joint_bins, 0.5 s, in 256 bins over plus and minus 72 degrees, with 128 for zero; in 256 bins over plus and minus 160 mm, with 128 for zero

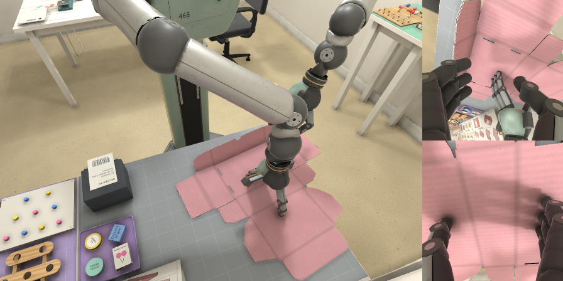R joints 93 -1 -123 62 -61 17 -24, 605 -17 19, 1 -1 -100, -100 0 -1, 123, tips 0 -69 147, 23 73 147, 0 72 147, -23 72 147. L joints 95 48 -103 116 -59 7 -2, 480 116 129, 3 -39 -92, 94 32 -10, 59, tips 0 39 145, 23 -37 146, 0 -38 147, -23 -38 146. Torso joints 733. Base. Camera 846 -313 686, -58 27 -77, 45 89 -2

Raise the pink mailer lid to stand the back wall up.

131 138 140 143 119 119 158 207 128 136 128 128 120 127 128 121 127 128 122 127 122 132 132 103 135 150 134 122 128 128 128 128 128 128 128 128 128 128 128 128 129 128 128 128
